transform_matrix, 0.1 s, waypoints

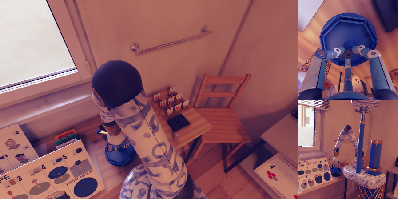R 382 87 840, 0 0 -100, 36 -93 0, 22, tips 0 -19 145, 17 9 146, -16 8 146. Base. Head -29 46. Camera 10 112 1549, 61 -34 -72, -49 -87 0
matrix: 0.932 0.363 -0.002 0.382 0.363 -0.932 -0.001 0.087 -0.003 0.000 -1.000 0.840; gripper: 0.022; thumb: 0.000 -0.019 0.145; index: 0.017 0.009 0.146; middle: -0.016 0.008 0.146
base: 0.000 0.000 0.000
head: -0.509 0.803

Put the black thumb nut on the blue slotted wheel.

matrix: 0.993 0.116 -0.005 0.383 0.116 -0.993 -0.001 0.087 -0.005 0.000 -1.000 0.840; gripper: 0.006; thumb: 0.000 -0.007 0.140; index: 0.006 0.001 0.140; middle: -0.007 0.001 0.141
